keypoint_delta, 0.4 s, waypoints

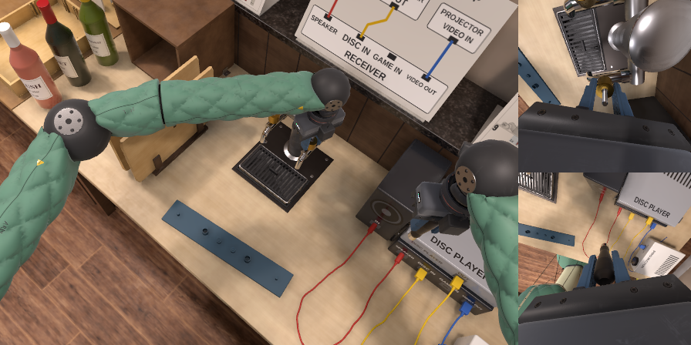R 342 681 251, 0 100 0, 99 0 -11, 26. L 186 878 538, 0 100 0, 90 0 44, 27. Base. Camera 1073, 6 89 45, 100 -6 0

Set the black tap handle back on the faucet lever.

R500500500526500498474500504 L501500502475500471523500528 B500500500
